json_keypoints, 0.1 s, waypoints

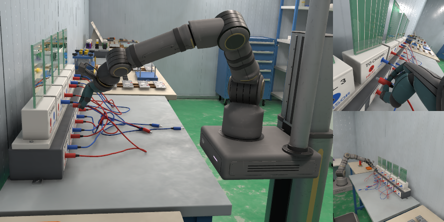R 587 14 138, 50 4 -87, 9 -100 0, 2, tips 15 28 90, 15 48 92, 6 38 52. Base. Camera 504 1139 439, -16 -95 -26, -99 15 5
{"arm": {"points": [526.8, 9.1, 241.5, 585.7, 25.5, 137.7, 587.6, 3.1, 137.6], "thumb": [14.9, 27.7, 90.4], "index": [15.4, 47.6, 91.5], "middle": [5.7, 37.9, 51.9]}, "base": [0.0, 0.0, 0.000]}

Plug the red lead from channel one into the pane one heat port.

{"arm": {"points": [554.6, -7.7, 230.8, 614.6, -0.4, 126.7, 613.7, -20.4, 126.6], "thumb": [16.6, 41.2, 83.3], "index": [18.1, 35.0, 83.6], "middle": [5.7, 37.9, 52.2]}, "base": [0.0, 0.2, 0.000]}
